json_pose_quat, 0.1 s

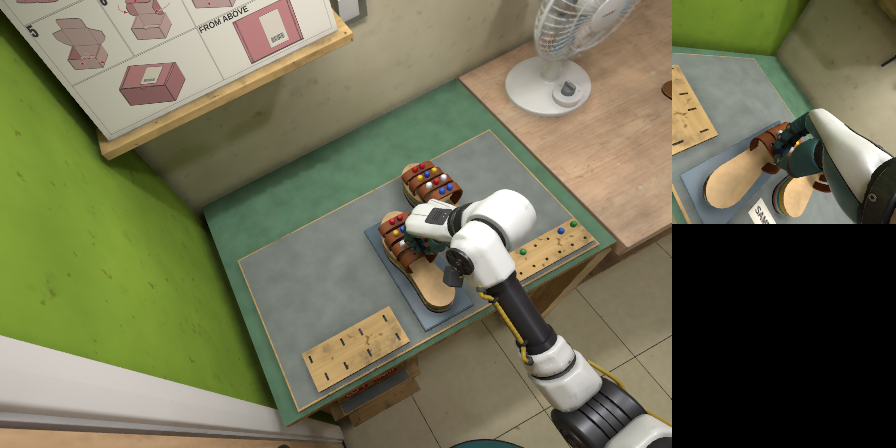R 587 -210 153, 5 2 -100, 95 32 6, 5, tips 14 36 125, 24 55 125, 6 56 126, -10 42 58, -22 41 53. Base. Camera 338 22 896, 47 -16 -87, -58 -79 -17
{"arm": {"position": [0.587, -0.210, 0.153], "rotation": [0.016, 0.582, 0.812, 0.023], "gripper": 0.005, "thumb": [0.014, 0.036, 0.125], "index": [0.024, 0.055, 0.125], "middle": [0.006, 0.056, 0.126], "ring": [-0.010, 0.042, 0.058], "little": [-0.022, 0.041, 0.053]}, "base": [0.000, 0.000, 0.000]}

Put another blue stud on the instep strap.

{"arm": {"position": [0.587, -0.211, 0.152], "rotation": [0.015, 0.582, 0.813, 0.022], "gripper": 0.000, "thumb": [0.014, 0.044, 0.123], "index": [0.023, 0.052, 0.124], "middle": [0.006, 0.049, 0.123]}}
